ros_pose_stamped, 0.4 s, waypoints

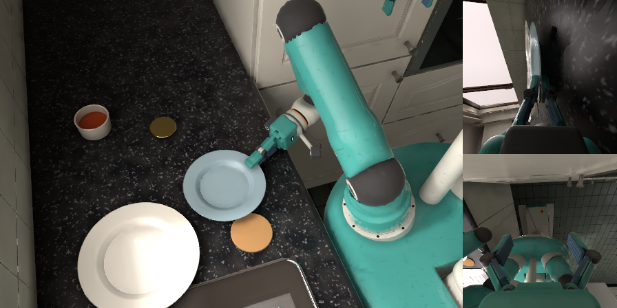R 430 -61 233, 0 0 -100, 0 -100 0, 96. L 246 385 27, -42 88 -23, 10 -20 -97, 4. Camera -282 608 859, 55 -18 -81, -30 -95 1
right_pose: {position: {x: 0.4305, y: -0.0608, z: 0.2328}, orientation: {x: -1.000, y: 0.000, z: 0.001, w: 0.000}}
right_gripper: {position: 0.0960}
left_pose: {position: {x: 0.2457, y: 0.3845, z: 0.0274}, orientation: {x: -0.764, y: -0.174, z: 0.136, w: 0.606}}
left_gripper: {position: 0.0041}

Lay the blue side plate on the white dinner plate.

right_pose: {position: {x: 0.4300, y: -0.0609, z: 0.2329}, orientation: {x: -1.000, y: 0.000, z: 0.000, w: 0.000}}
left_pose: {position: {x: 0.2343, y: 0.4126, z: 0.0586}, orientation: {x: -0.760, y: -0.201, z: 0.158, w: 0.598}}
left_gripper: {position: 0.0000}
